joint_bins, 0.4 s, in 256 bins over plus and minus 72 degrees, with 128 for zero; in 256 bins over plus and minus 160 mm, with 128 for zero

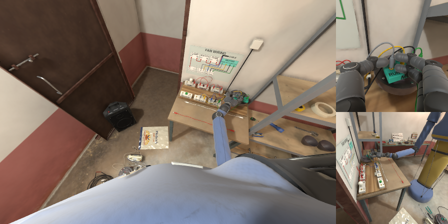R joints 2 11 12 85 35 -11 97, 777 -715 925, 66 -75 -10, -75 -66 2, 14, tips 0 -20 159, 15 16 160, -15 17 161. Torso joints 933. Base. Camera 124 -12 1735, 53 -4 -84, -8 -100 0

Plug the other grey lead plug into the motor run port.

128 128 128 129 128 127 128 29 128 128 128 128 127 128 128 128 127 128 128 128 128
